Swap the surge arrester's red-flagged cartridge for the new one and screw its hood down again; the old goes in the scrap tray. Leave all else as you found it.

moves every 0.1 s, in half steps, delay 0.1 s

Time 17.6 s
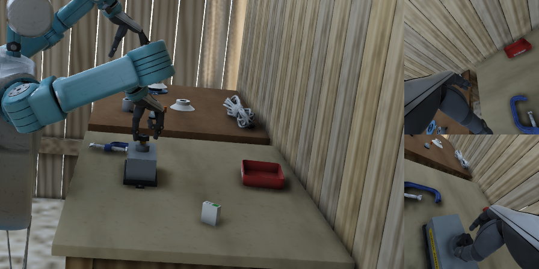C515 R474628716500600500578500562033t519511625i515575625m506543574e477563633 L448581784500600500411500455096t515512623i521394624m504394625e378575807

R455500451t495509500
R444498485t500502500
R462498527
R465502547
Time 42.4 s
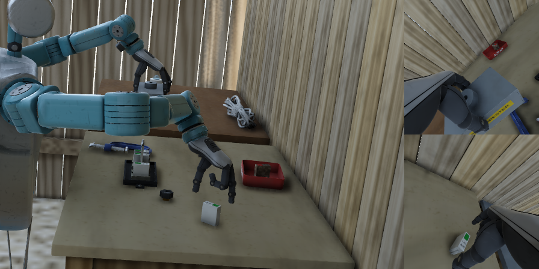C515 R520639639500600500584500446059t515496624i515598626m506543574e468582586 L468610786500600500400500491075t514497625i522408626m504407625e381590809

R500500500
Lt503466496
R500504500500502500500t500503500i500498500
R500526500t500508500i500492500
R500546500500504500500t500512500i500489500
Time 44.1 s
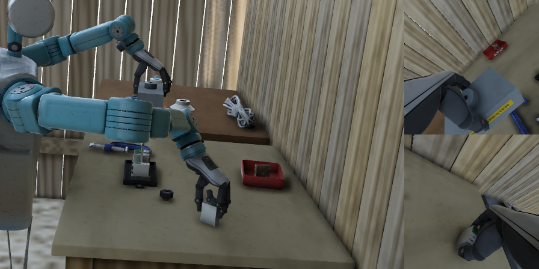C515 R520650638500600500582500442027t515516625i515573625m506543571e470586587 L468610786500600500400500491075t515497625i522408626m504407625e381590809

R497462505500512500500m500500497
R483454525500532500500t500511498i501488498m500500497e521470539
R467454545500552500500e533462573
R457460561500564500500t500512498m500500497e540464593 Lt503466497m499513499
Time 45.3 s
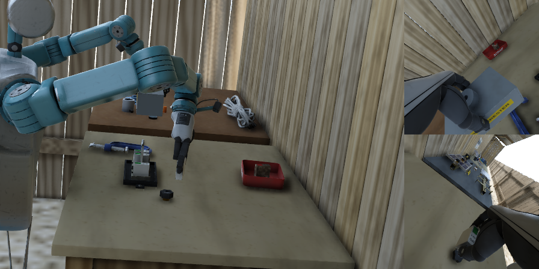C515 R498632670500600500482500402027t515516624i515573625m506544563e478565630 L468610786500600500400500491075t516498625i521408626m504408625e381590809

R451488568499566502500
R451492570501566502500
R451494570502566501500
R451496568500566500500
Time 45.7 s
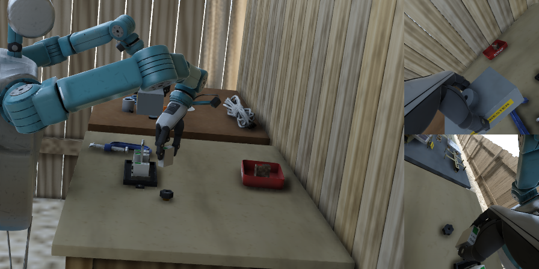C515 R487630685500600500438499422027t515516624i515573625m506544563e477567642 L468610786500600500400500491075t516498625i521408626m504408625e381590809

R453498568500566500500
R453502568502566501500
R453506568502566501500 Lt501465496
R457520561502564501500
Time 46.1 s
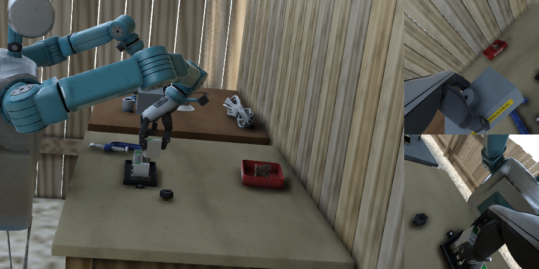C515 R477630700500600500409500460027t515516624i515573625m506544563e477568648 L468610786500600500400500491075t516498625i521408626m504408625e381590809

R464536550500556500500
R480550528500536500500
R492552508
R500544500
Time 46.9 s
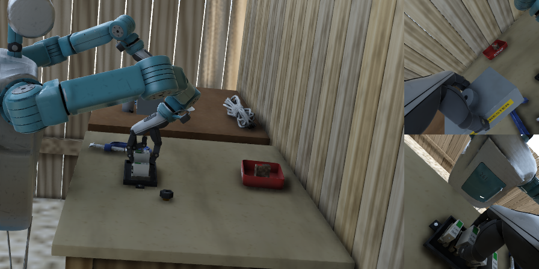C515 R471643708499600500400499492027t515516624i515573625m506544563e478574650 L468610786500600500400500491075t516498625i521408626m504408625e381590809

R500500500
hold
R500502500501500498500 Lt500465496i499522499m501512498
R498506499
R498508499
R498510499
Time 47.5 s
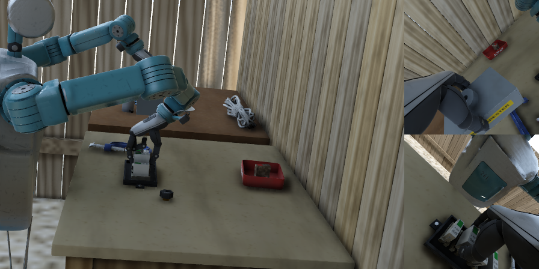C515 R471644708500600500400500492027t515516624i515573625m506544563e478574650 L468610786500600500400500491075t515498625i521408626m504407625e381590809

R500512500
R500512500
R500510500
R500512500
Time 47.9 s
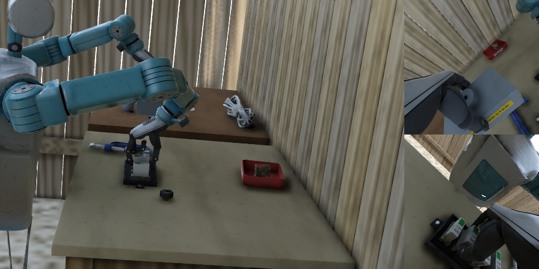C515 R470646708500600500400500492027t515517624i515573625m506544563e479575650 L468610786500600500400500491075t515498625i521408626m504407625e381590809

hold
R500500500
hold
R501500498
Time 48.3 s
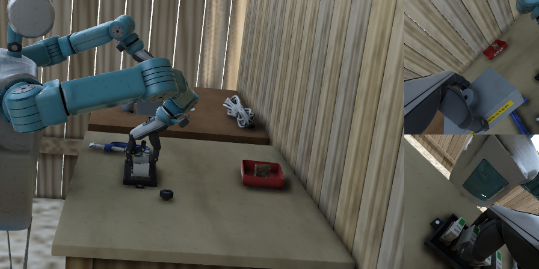C515 R470646708500600500400500492027t515517624i515573625m506544563e479575650 L468610786500600500400500491075t515498625i521408626m504407625e381590809

hold
hold
Lt503466496m500512499
Rt501515498i502485497
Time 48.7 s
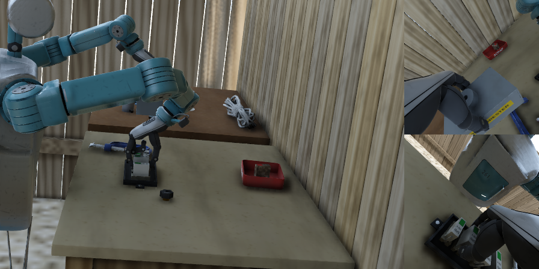C515 R470646708500600500400500492027t515517624i515573625m506544563e479575650 L468610786500600500400500491075t515498625i521408626m504407625e381590809

R500510500t502528494i504473492m500500501
R500518500t504541486i506461484
R502526501t504542485i506460483
R502528501t505543485i506459483m500501500
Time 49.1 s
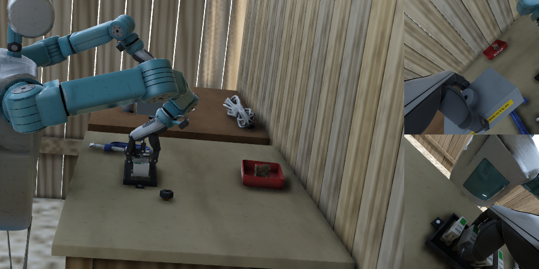C515 R470648708500600500400500492026t515518624i516573625m506544564e479576650 L468610786500600500400500491075t516498624i521408626m504407625e381590809

R501532498
R501538496t505542485i507459482m500500499
R502534499
hold
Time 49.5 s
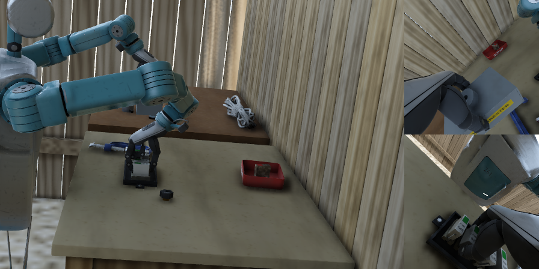C515 R470650708500600501400500492026t515517624i514572625m506545563e479577650 L468610786500600500400500491075t516498624i521408626m504407625e381590809

R502528501
hold
Rt503536489i506468488
R502516499499502498500t501514498i502487498
R502506499499504498500t500499500i500501500 L504500501500502500500
R504502501i500501500
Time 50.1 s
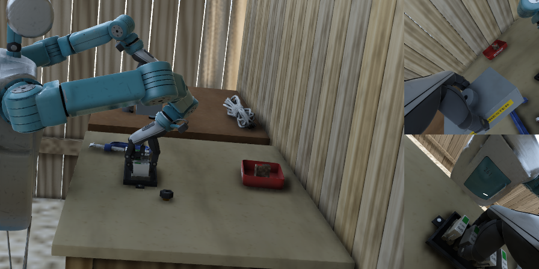C515 R470650708500600501400500492027t515516624i514571624m506545563e479577650 L468610786500600500400500491075t516498624i521408626m504407625e381590809

Rt500499500i500501500 L500498500
Rt500498500i500501500
R502500501t500495500i500504500m500500501
R502484501t500492499i500511500m500500504
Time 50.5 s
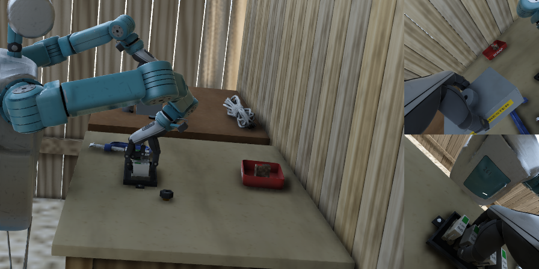C515 R470649708501600500400501493031t515514624i514575625m506545563e479577650 L468610786500600500400500492075t516498624i521408626m504407625e381590809

R501464498500498500500t500493500i501513501m500499506
R501450498500486500500t500496500i501508500m500498509
R501446496500470500500m500499507
R504458491500452500500
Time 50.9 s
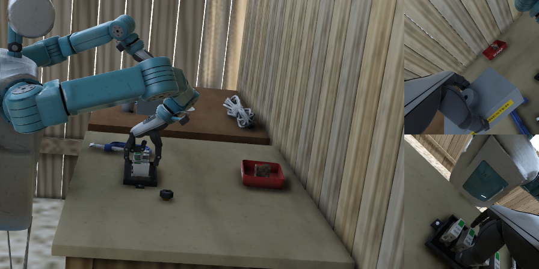C515 R471643708501600500401501489044t515506624i515587625m506543569e478574650 L468610786500600500400500492075t516498624i521408626m504407625e381590809

R508470484500438500500t500501500
R512482478499432502500m500500501 Lt501466497
R514488477498432501500e488490524
R515494475498432499500
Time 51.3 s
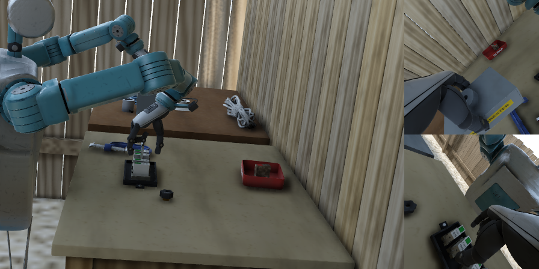C515 R472636705500600501414501450043t515506624i515587625m506543574e476572654 L468610786500600500400500492075t515498624i521408626m504407625e381590809

R513494474501432498500
R513496473500432500500
R516498471500432500500
R515500473500432500500
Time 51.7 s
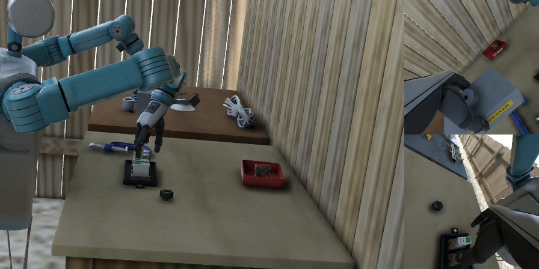C515 R475634699500600501449501414043t515507624i515587625m506543574e475569656 L468610786500600500400500492075t515498625i521408626m504408625e381590809

R515500473500434500500
R515500473498434499500e495474480
R515502473498432499500e487458480
R513502473500432500500
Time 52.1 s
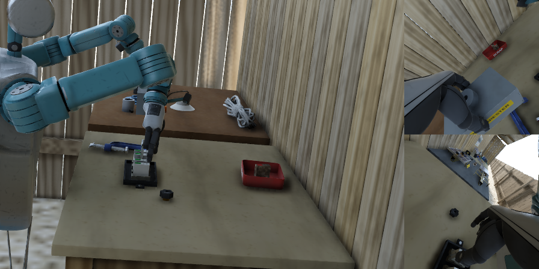C515 R479634693500600501496501400043t515507624i515587625m506543574e475566652 L468610786500600500400500492075t515498625i521408626m504408625e381590809

R513504473500432500500
R515506473500432500500
R515506473500432500500 L501500498
R515506473500434500500e503488443 L500498484
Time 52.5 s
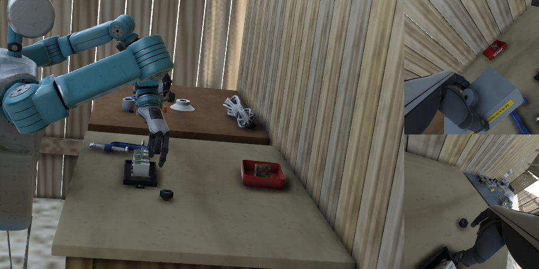C515 R482635688499600500545500411043t515507624i515587625m506543574e475561644 L468610786500600500400500492075t515498625i521408626m504408625e381590809

R515506473500434500500 L502494461500498500500
R513508473500432500500 L503492435
R513508473500432500500e506516421 L502494414
R515510475500434500500 L503494402
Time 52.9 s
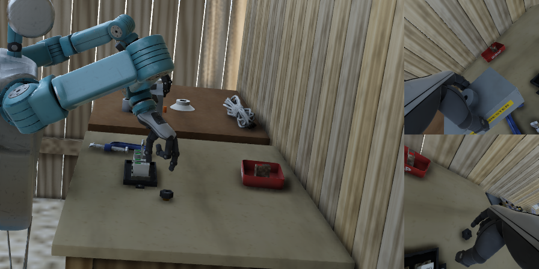C515 R485637682499600500583501444043t515507624i515587625m506543574e475560631 L468609778500600500400500491075t515498625i521408626m504408625e384589808

R515512475500434500500 L503492395
R513512474500432500500 L503492393
R513514474500432500500 L503496393e553478462
R512516476501432498500e481546398 L503498395e555476457
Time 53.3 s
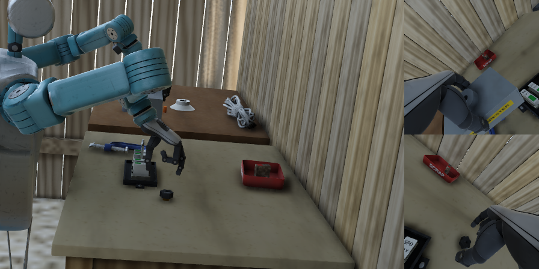C515 R488639677499600500599501490043t515507624i515587625m506543574e475565612 L469608757500600500400500491075t515498625i521408626m504408625e395586802

R512518478500434500500e477566399 L503498395e556480451
R511520480500440500500e473564412 L503502395e558484445
R510520484500444500500e473556429 L503508395e557488441
R504518491500450500500e475548446 L502518399e551490439
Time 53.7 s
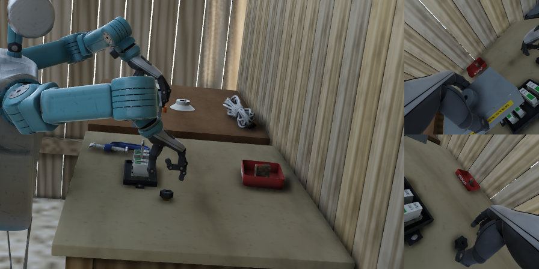C515 R491643672500600499593500537043t515507624i515587625m506543574e471577591 L469608734500600500400500491075t515498625i521408626m504408625e407582791

R502518494500456500500 L502534407
R501512496501472498500 L501560440
L500584475
L499580498499502498500
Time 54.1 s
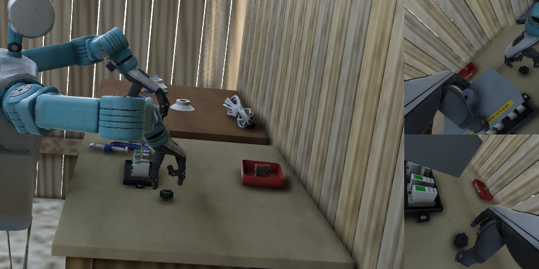C515 R492646670501600500577500563043t515507624i515587625m506543574e466584583 L470615716500600501400500491075t515498625i521408626m504408625e417583780

L499564502
L500544500
L500528500
L499514502
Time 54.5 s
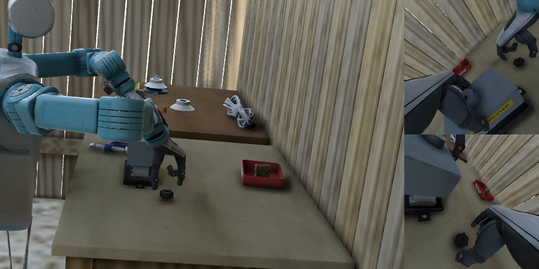C515 R492646670501600500577500564043t515507624i515587625m506543574e466584583 L470630715501600500400501492075t515498625i521408626m504408625e417591781

hold
hold
hold
L501502498499498502500
L502508499497498503500
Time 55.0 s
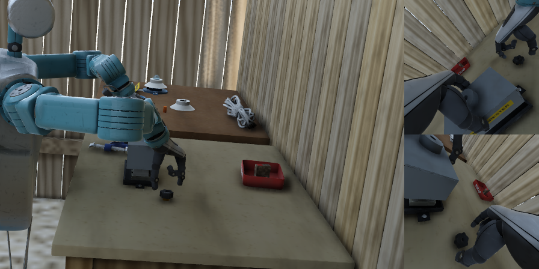C515 R492646670501600500577500564043t515507624i515587625m506543574e466584583 L470632715501600500400501492075t515498625i521408626m504408625e417593781

L501518498
L500524500
L500526500
L500524500e500506500
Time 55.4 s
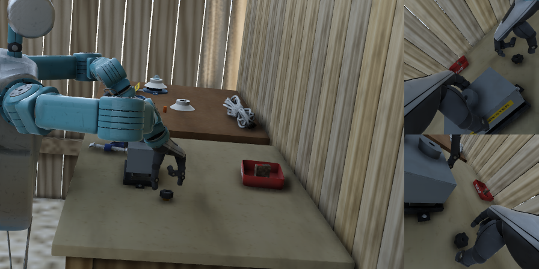C515 R492646671501600500577500564043t515507624i515587625m506543574e466584583 L470635715500600499400500491075t515498625i521408626m504408625e417595781

L500516500
hold
R500500500
hold
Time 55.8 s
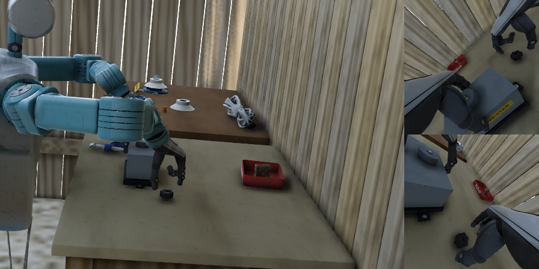C515 R492646671501600500577500564043t515507624i515587625m506543574e466584583 L470639715500600499400500491075t515498625i521408626m504408625e417596781

hold
Lt503465497m500512500
L499500502
L499504502
L500510500
L500510500
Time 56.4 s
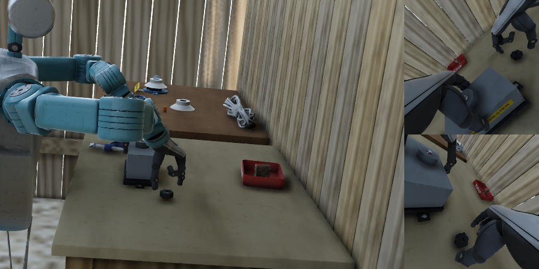C515 R492646671501600500577500564043t515507624i515587625m506543574e466584583 L470639715500600499400500491075t516498625i521408626m504408626e417596782

L500510500
L500510500
hold
L500500500
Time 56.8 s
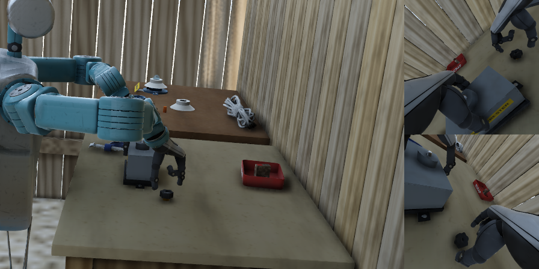C515 R491646670501600500577500564043t515507624i515587625m506543574e466584583 L470641715500600499400500491075t516498625i521408626m504408626e417597782

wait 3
Lt501465496
hold
L498498499
L498492499
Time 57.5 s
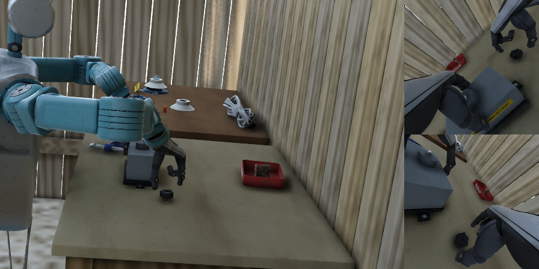C515 R492646671501600500577500564043t515507624i515587625m506543574e466584583 L470641715500600499400500491075t516498625i521408625m504408626e417597782

L500484500
L500480500
L500482500
hold
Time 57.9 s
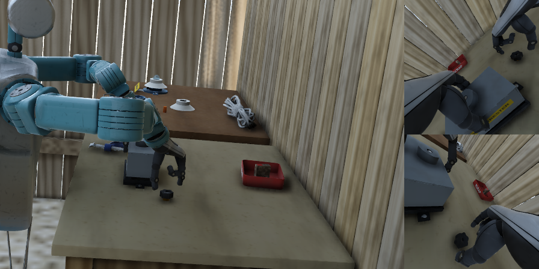C515 R492646671501600500577500564043t515507624i515587625m506543574e466584583 L470638715500600499400500491075t516498625i521408625m504408626e417596782

L500496500
hold
hold
L500500500502500501500
L501504498506500500500
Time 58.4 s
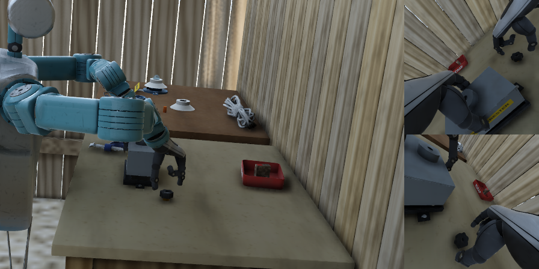C515 R492646671501600500577500564043t515507624i515587625m506543574e466584583 L470637715500600499400500491075t516498625i521408625m504408626e417595782

L501508498
L500508500
L500506500
Lt500466497i500522500
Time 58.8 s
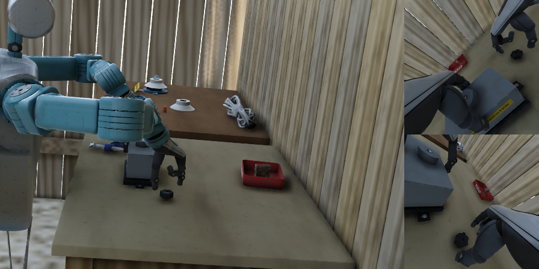C515 R492646671501600500577500564043t515507624i515587625m506543574e466584583 L470638715500600502400500491075t516498625i521408625m504408626e418595781

hold
hold
hold
L500500500502502501500
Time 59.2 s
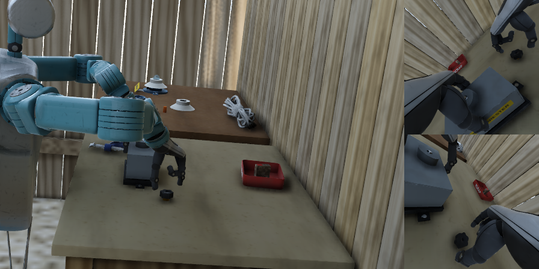C515 R492646671501600500577500564043t515507624i515587625m506543574e466584583 L470639715500600502400500491075t514498625i521408626m504407626e418596780

L500502500
L500506500500502500500
L500510500
L499512502
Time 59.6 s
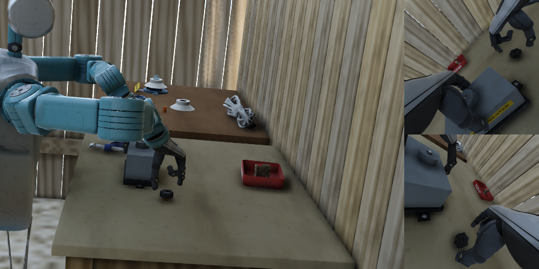C515 R492646670501600500577500564043t515507624i515587625m506543574e466584583 L470639715500600502400500492075t514498625i521408626m504408626e418596780

L500500500t503465496
hold
hold
hold
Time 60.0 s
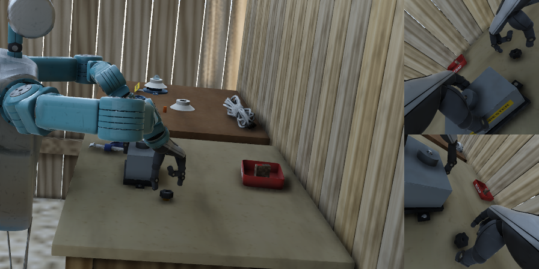C515 R492646671501600500577500564043t515507624i515587625m506543574e466584583 L470639715500600502400500492075t515498625i521408626m504407626e418596780

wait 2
L499490502
L499482502
L500484500
hold
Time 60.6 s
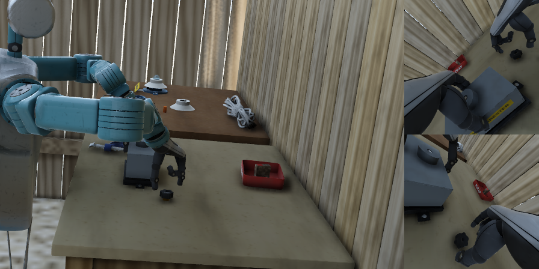C515 R492646671501600500577500564043t515507624i515587625m506543574e466584583 L470638715500600502400500492075t515498625i521408626m504407626e417595781

hold
hold
L500500500
L500504500499498498500
L500508500499496498500
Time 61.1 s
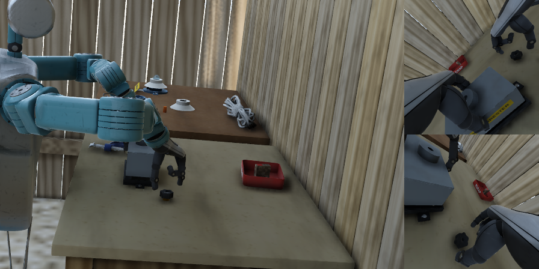C515 R492646671501600500577500564043t515507624i515587625m506543574e466584583 L470637715500600502400500492075t515498625i521408626m504407626e418595781

L500508500
L500504500
hold
hold
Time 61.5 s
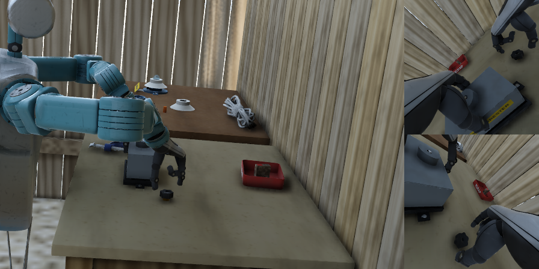C515 R492646671501600500577500564043t515507624i515587625m506543574e466584583 L470639715501600501400501491075t515498625i521408626m504407626e418596781

L498500499
L498502499
L498504499
L500508500
L500510500
